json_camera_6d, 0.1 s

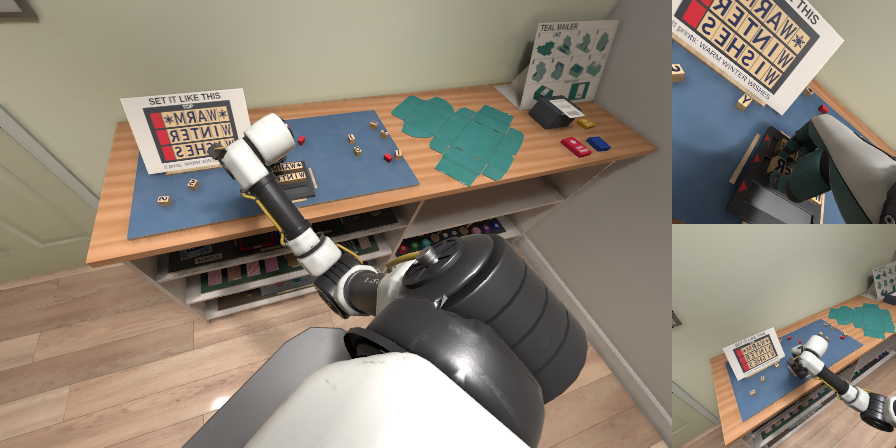R -176 -127 696, -7 56 83, -29 -80 52, 9, tips 15 29 124, 15 62 126, 7 45 63, -10 43 56, -22 42 51. Base. Head -47 52. Camera 567, 7 -55 -83
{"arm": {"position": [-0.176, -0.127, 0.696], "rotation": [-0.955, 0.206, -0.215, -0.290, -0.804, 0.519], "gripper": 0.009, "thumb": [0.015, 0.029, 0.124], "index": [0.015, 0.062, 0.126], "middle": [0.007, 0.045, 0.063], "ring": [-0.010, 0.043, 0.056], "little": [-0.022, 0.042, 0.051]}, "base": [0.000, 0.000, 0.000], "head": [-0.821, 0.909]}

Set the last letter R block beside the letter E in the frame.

{"arm": {"position": [-0.177, -0.124, 0.702], "rotation": [-0.955, 0.205, -0.216, -0.290, -0.805, 0.517], "gripper": 0.000, "thumb": [0.017, 0.047, 0.119], "index": [0.018, 0.044, 0.120], "middle": [0.007, 0.045, 0.063], "ring": [-0.010, 0.043, 0.056], "little": [-0.021, 0.041, 0.051]}, "base": [0.000, 0.000, 0.000], "head": [-0.820, 0.909]}
